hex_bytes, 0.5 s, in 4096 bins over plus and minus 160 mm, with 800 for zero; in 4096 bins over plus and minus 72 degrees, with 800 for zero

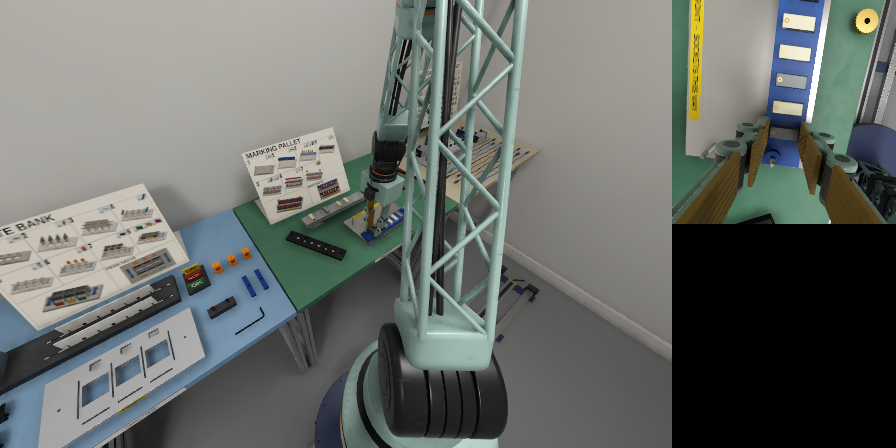R 149 664 634, 0 100 0, 61 0 -79, 37. Camera 717, 0 71 70, 100 0 0

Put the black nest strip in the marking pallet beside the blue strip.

8017FF761800800800BE6
